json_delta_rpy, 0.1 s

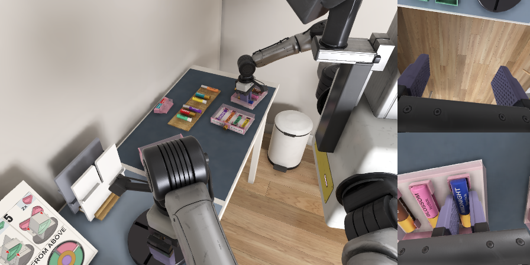R 294 -573 22, -8 4 -100, 44 90 0, 18. L 401 299 364, 2 0 -100, -32 -95 0, 94. Base. Camera 322 538 834, 13 -72 -68, -99 -16 -1

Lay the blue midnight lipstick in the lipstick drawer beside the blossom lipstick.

{"right": {"grip": 0.35}}
